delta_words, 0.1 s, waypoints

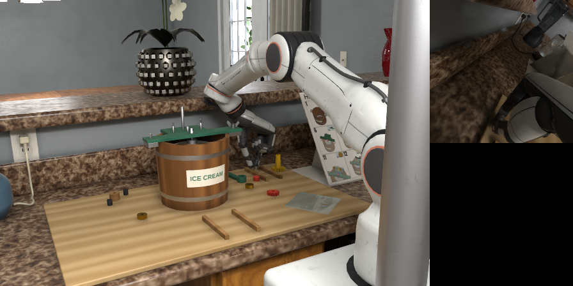R 118 397 1348, 0 100 0, 87 0 50, 0, tips 21 57 177, 23 77 178, 9 62 95, -14 58 85, -30 58 77. Base. Camera 430, -1 24 97, 100 3 0

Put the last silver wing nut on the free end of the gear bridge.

R up 5 ccw 1t501511496i502488496m500500498r500500498l500500499 B500500500
